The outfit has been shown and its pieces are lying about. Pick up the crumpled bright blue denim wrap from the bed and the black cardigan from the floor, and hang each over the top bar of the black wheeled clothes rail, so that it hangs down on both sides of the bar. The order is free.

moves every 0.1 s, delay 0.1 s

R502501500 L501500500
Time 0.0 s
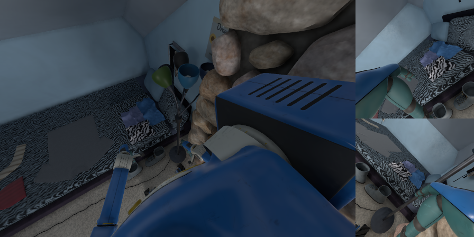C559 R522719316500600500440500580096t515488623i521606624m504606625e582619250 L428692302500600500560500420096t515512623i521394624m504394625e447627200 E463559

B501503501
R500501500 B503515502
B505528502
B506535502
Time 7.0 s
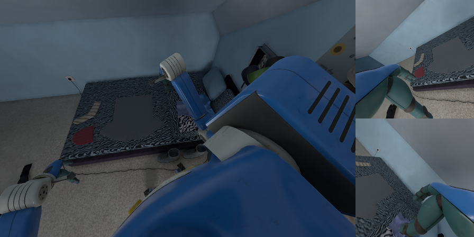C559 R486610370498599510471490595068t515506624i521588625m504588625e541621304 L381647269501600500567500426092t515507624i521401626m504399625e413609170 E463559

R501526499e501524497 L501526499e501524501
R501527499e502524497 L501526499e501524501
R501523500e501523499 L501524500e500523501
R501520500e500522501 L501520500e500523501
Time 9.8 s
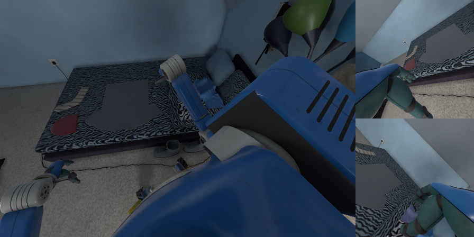C559 R486611370498599510471490595068t515506624i521588625m504588625e542621303 L381649269500600500567500426092t515507624i521401626m504399625e414609170 E463559

R501519500e499522502 L501519500e499523501
R501516500e498522504 L500516500e498523501
R500512500e497517503 L500512500e498518501
R501508500e499511502 L501507500e499511501
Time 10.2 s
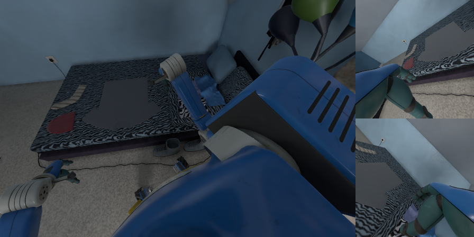C559 R486609370498599510471490595068t515506624i521588625m504588625e541621304 L381647269500600500567500426092t515507624i521401626m504399625e413609170 E463559

R501504499 L501503500e500505501
Le500502501
hold
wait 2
R501502500 L501502500
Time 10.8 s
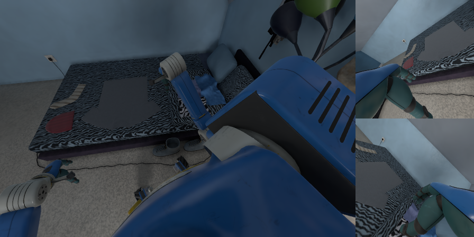C559 R486609370498599510471490595068t515506624i521588625m504588625e541621304 L381647270500600500567500426092t515507624i521401626m504399625e413609170 E463559

R501506500e500506500 L501506499e500506500
R501510500e500512500 L501510499e499512500
R500514499e499517501 L500514499e499517500
R500517500e499519501 L500517500e499520501
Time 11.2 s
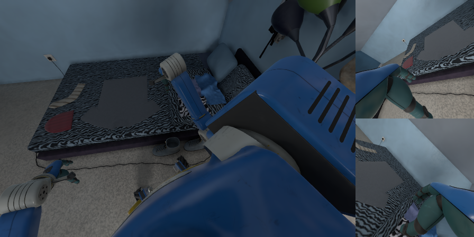C559 R486610370498599510471490595068t515506624i521588625m504588625e541621304 L381647269500600500567500426092t515507624i521401626m504399625e413609170 E463559

R501521500e500522500 L501521500e500522501
R501525500e502524498 L501525500e501524501
R501528499e502525496 L501527500e502524501
R501526499e502524497 L500526500e501524501
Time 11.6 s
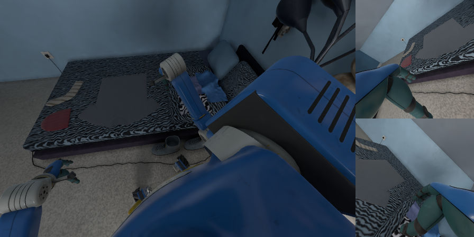C559 R486611370498600510471490595068t515506624i521588625m504588625e541621303 L381648270501600500567500426092t515507624i521401626m504399625e414609170 E463559

R501523500e500523499 L500523500e500523501
R500520500e500522500 L500520499e500522500
R500521500e500522500 L501520499e500522500
R500520499e500522501 L501520499e500522500
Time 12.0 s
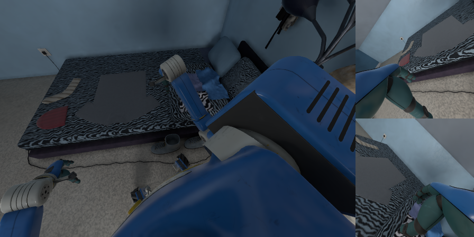C559 R486611370498599510471490595068t515506624i521588625m504588625e542621303 L381649269500600500567500426092t515507624i521401626m504399625e414609170 E463559

R501521500e500522500 L500521500e499523501
R501520500e499522500 L500520500e499522501
R501522500e500523499 L500522500e500523501
R501521500e500522500 L501521500e500523500
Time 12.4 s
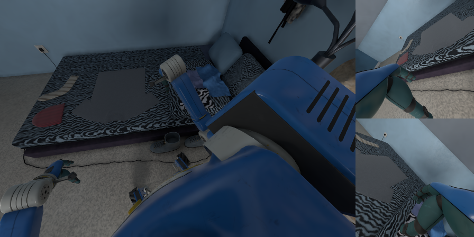C559 R486611370498599510471490595068t515506624i521588625m504588625e541621303 L381649270500600500567500426092t515507624i521401626m504399625e414609170 E463559

R501521500e500522501 L501521500e500522500
R501521500e500522500 L501521499e500522500
R500521499e500523500 L500521499e500523500
R500521499e500523500 L500521500e500523501
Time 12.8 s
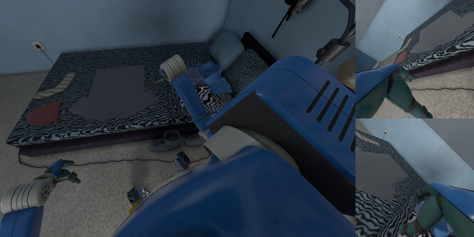C559 R486611370498599510471490595068t515506624i521588625m504588625e542621303 L381649269500600500567500426092t515507624i521401626m504399625e414609170 E463559

R500521499e500522500 L500521500e499523501
R501521500e500522500 L501521500e499522501
R501520500e500522501 L500520499e499522500
R501521500e500522500 L500520500e500523501
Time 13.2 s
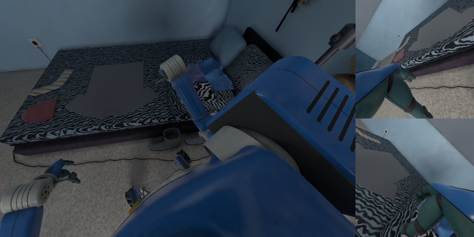C559 R486611370498599510471490595068t515506624i521588625m504588625e542620303 L381649269501600500567500426092t515507624i521401626m504399625e414608170 E463559

R500522500e500523499 L500522500e500523501
R500521500e500522500 L501521500e500523501
R500520500e500522501 L501520500e499522500
R501521500e500522500 L500521500e500522500
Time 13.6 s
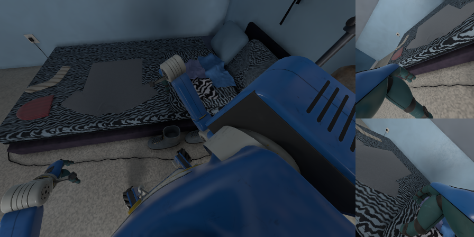C559 R486611370498599510471490595068t515506624i521588625m504588625e542620303 L381649270500600500567500426092t515507624i521401626m504399625e414608170 E463559

R501521499e500523499 L500521500e500522500
R501521499e500522499 L500521499e500522500
R500520500e500522500 L501520499e500522500
R500521500e500522500 L500521500e500522500
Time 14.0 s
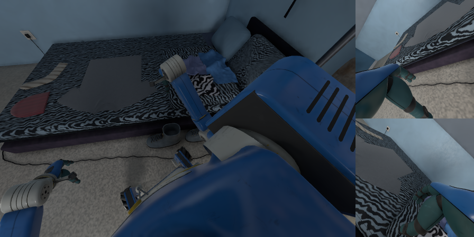C559 R486611370498599510471490595068t515506624i521588625m504588625e542621303 L381649269500600500567500426092t515507624i521401626m504399625e414609170 E463559

R500520500e500522501 L500519500e499522501
R501520500e500522501 L500519500e499523501
R501518500e499522502 L501518500e499522500
R500515500e498520504 L501515500e498521501
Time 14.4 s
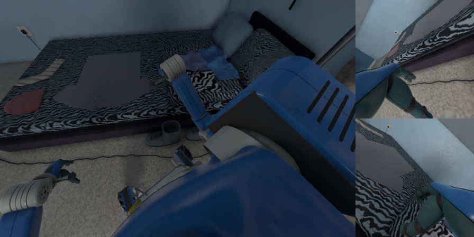C559 R486611370498599510471490595068t515506624i521588625m504588625e541621303 L381648269500600500567500426092t515507624i521401626m504399625e414609170 E463559

R500511499e498516503 L500511500e498516501
R500507499e499509501 L500506500e499509501
Le500503500
hold
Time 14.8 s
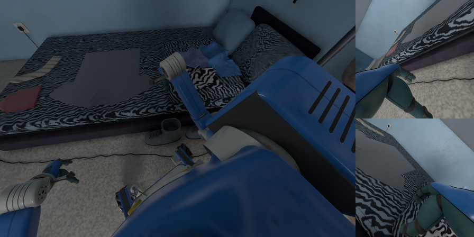C559 R486609370498599510471490595068t515506624i521588625m504588625e541621304 L381647270500600500567500426092t515507624i521401626m504399625e413609170 E463559

R501500500
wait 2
R509500506
R519500513499502500500
R530500521499503501500
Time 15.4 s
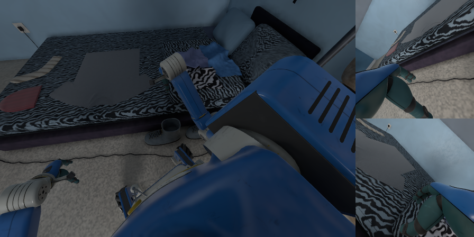C559 R488610372498600510472490595068t515506624i521588625m504588625e543620305 L381647270500600500567500426092t515507624i521401626m504399625e413609170 E463559

R537500525499503501500
R543501529499503500500
R546501531499504500500
R548501533499505500500
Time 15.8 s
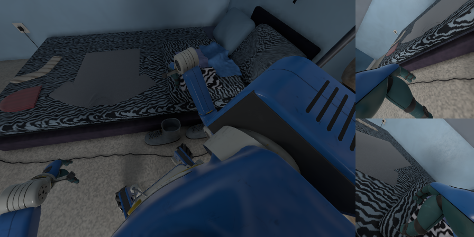C559 R501610380497600508475492596068t515506624i521588625m504588625e548620306 L381647270500600500567500426092t515507624i521401626m504399625e413609170 E463559

R549501534499504500500
R549501533499504499500
R549501533499504499500
R549501533499505500500
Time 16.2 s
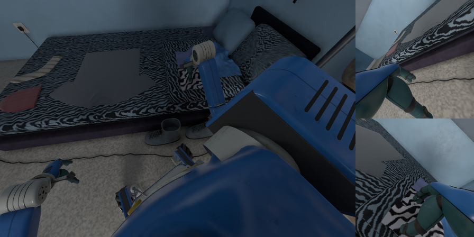C559 R522611395498600506481494598068t515506624i521588625m504588625e557615312 L381647270500600500567500426092t515507624i521401626m504399625e413609170 E463559

R549500534500505500500
R549500533500504500500
R548500533499504500500
R548501533499504500500
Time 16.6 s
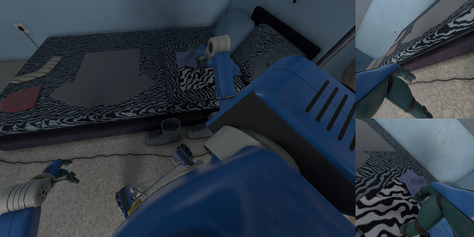C559 R542612408498600504487495599068t515506624i521588625m504588625e564610317 L381647269500600500567500426092t515507624i521401626m504399625e413609170 E463559

R548500534500504499500
R549501533500504499500
R548500533500504500500
R549500533499505500500
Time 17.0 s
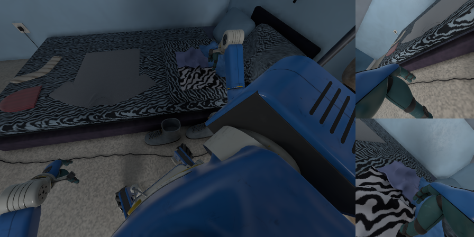C559 R561613421499600503492497600068t515506624i521588625m504588625e569601324 L380647269500600500567500426092t515507624i521401626m504399625e413609170 E463559

R548500533499505499500
R547500532499504499500
R547500532500504499500
R544500530500504499500
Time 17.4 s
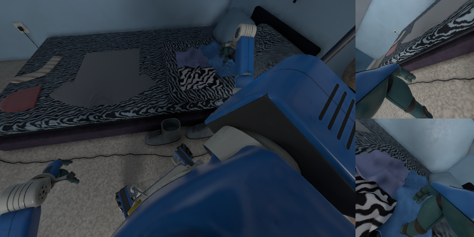C559 R580614434499600500498500600068t515506624i521588625m504588625e573588334 L380647269500600500567500426092t515507624i521401626m504399625e413609170 E463559

R540499528500504499500
R532499523
R525498517500502499500
R514498509
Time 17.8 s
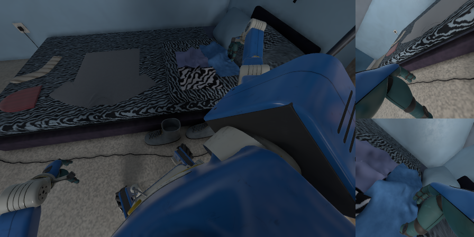C559 R595614444498600499503501600068t515506624i521588625m504588625e573567343 L380647269500600500567500426092t515507624i521401626m504399625e413609170 E463559

hold
hold
R499499500
hold
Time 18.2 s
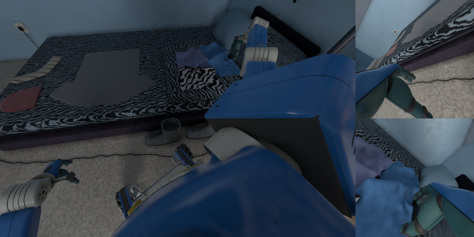C559 R598614446499600499503501600068t515506624i521588625m504588625e572562345 L380647269500600500567500426092t515507624i521401626m504399625e413609170 E463559

hold
hold
R499497499
hold
hold
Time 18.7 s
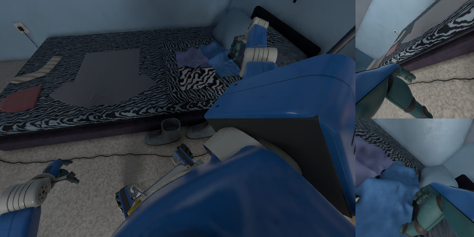C559 R597614446500600499503501600068t515506624i521588625m504588625e572563345 L380647269500600500567500426092t515507624i521401626m504399625e413609170 E463559

hold
R496502495
R493507490501499500500
R489515484501497500500
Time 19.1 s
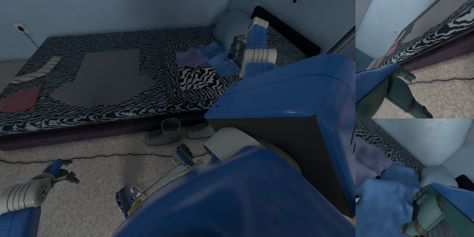C559 R597614446500600500503500600068t515506624i521588625m504588625e572565344 L380647269500600500567500426092t515507624i521401626m504399625e413609170 E463559

R488517481501496500500
R487520480500496500500
R488521481500497500500
R490520485
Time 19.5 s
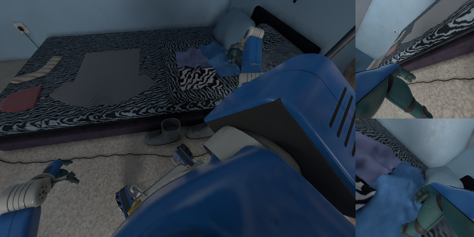C559 R592622439500600501499499600068t515506624i521588625m504588625e574583336 L380647269500600500567500426092t515507624i521401626m504399625e413609170 E463559

R493518489500498500500
R496516494
R498515497
R499513498
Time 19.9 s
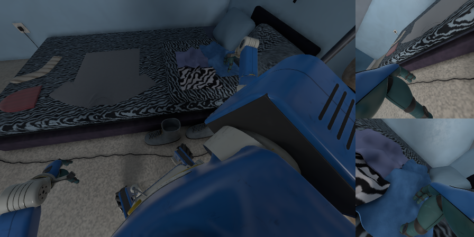C559 R589630435500600501496499600068t515506624i521588625m504588625e575591331 L380647269500600500567500426092t515507624i521401626m504399625e413609170 E463559

R499511499
R500513499
R500515499
R500515498m500501500
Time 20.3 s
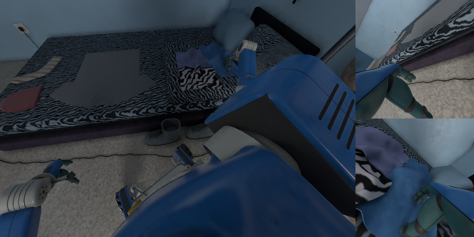C558 R589632436500600501496499600069t515504624i521588625m504587625e574591332 L381647270501600500567500426092t515507624i521401626m504399625e413609171 E463559

Rm500502500
Rt501503500
Rt501503501
Rm500503501
R500511497t500507501i500494500m500496501
R500505498t500506500
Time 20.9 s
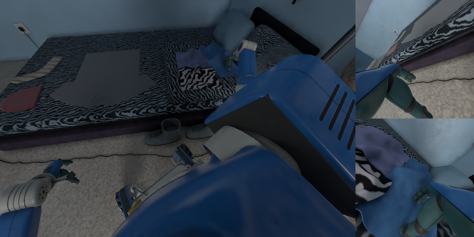C558 R589632436501600500496500600069t515504624i521588625m504587625e574591332 L381647270501600500567500426092t515507624i521401626m504399625e413609171 E463559

R500502498t500505500i500494500m500495500
Ri500495500m500499500
Rt500505500i500495500m500501500
R500502499i500495500
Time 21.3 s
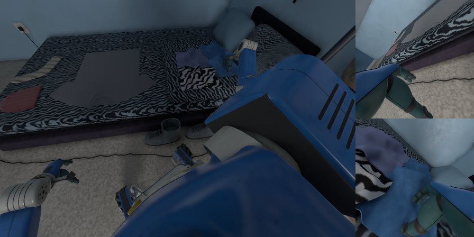C559 R589632435500600500496500600061t515507624i521580625m504586625e574591331 L381647270500600500567500426092t515507624i521401626m504399625e413609170 E463559

Rt501505500i500495500m500501500
Rt501505500i500495500
Ri500495500
Rt501506500i500495500
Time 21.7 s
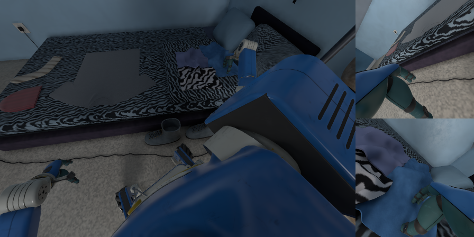C559 R589632434500600500496500600058t515508624i521575625m504587625e574591331 L381647270500600500567500426092t515507624i521401626m504399625e413609170 E463559

Rt500501500i500495500
Ri500495500
Ri500495500
Ri500495500
Ri500494500
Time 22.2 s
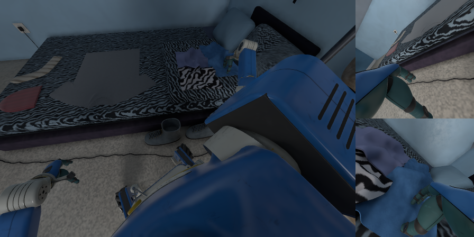C559 R589632435500600501496499600056t514508624i521571626m504587625e574591331 L380647270500600500567500426092t515507624i521401626m504399625e413609170 E463559

Ri500493499
Ri500493499
Ri500493499
Rt501501500i500495500
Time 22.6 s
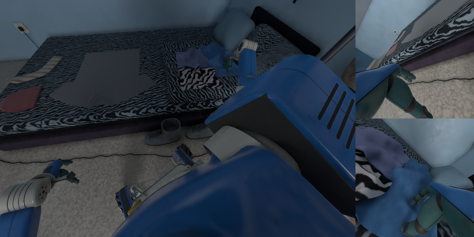C559 R589632435500600501496499600053t514508624i521565625m504587625e574591331 L381647270500600500567500426092t515507624i521401626m504399625e413609170 E463559

Ri500495500
Ri500494500
Ri500493499
Rt501510500i500494498m500497500
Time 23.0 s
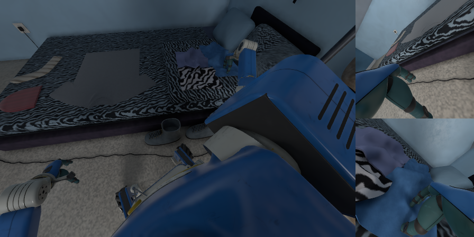C559 R589632435500600501496499600051t515508624i521562626m504587625e574591331 L381647270500600500567500426092t515507624i521401626m504399625e413609170 E463559

Rt501525497i499486494m500491499
Rt503538492i499479490m500487498
Rt503539489i499479490m500487497
R500500500t503528490i498484494m500488498
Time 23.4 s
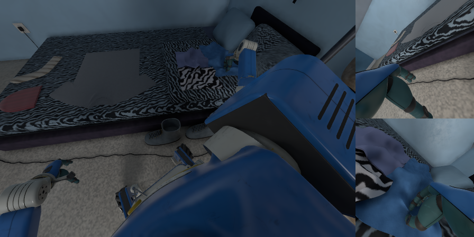C559 R589632434500600501496499600014t516532621i522546620m504577624e574592331 L380647270500600500567500426092t515507624i521401626m504399625e413609170 E463559

R500493499t502523491i497485495m500490499
R501486499t503524490i498482493m500492499
R501477499t504528488i498480491m500493499
R500470500501500500500t504530487i497479489m501493499
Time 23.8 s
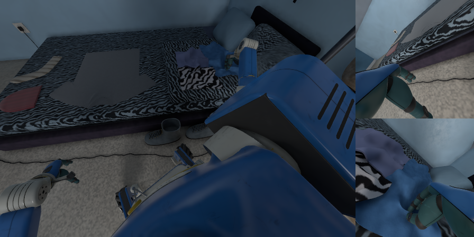C559 R589629434500600500496500600008t515532622i520545623m504565622e574591330 L380647269500600500567500426092t515507624i521401626m504399625e413609170 E463559

R499464500502500500500t504531486
R499459500504500501500t506529487i497478487m500495500e501496502
R499454499506500501500t506528487m500496500
R498450499509500500500
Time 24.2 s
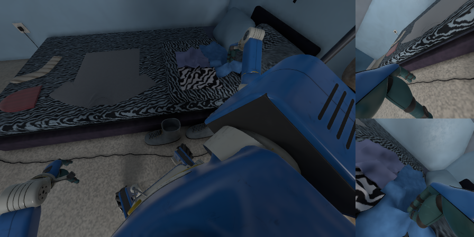C559 R589615434500600504496496600000t510541620i521545624m504558621e576590331 L380647269500600500567500426092t515507624i521401626m504399625e413609170 E463559

R497445499513501500500t509523489m500496499
R496442499516501501500i497483489
R496441499517501501500t511519491m500492497
R495441498517500501500i498488493
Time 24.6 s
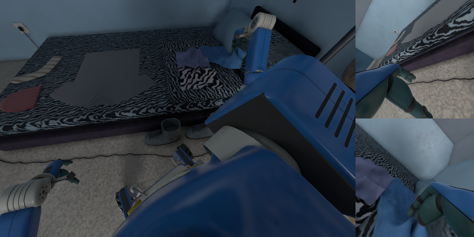C559 R587591435499597525497475597000t507548618i520536619m504561623e578590329 L380647269500600500567500426092t515507624i521401626m504399625e413609170 E463559

R493441495517500501500
R489442492516500501500
R486444487516499501500
R482446482515498501500
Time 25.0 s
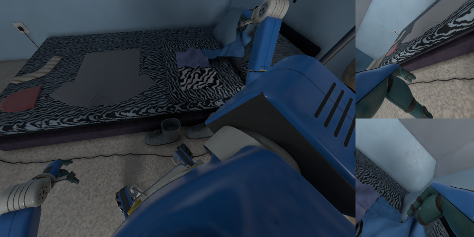C559 R584571434499590544498456590000t507548618i520537620m504561624e578591329 L380647269500600500567500426092t515507624i521401626m504399625e413609170 E463559

R480448478514497501500e494505500
R478449477514497501500
R477449476514496501500
R476452476513496501500
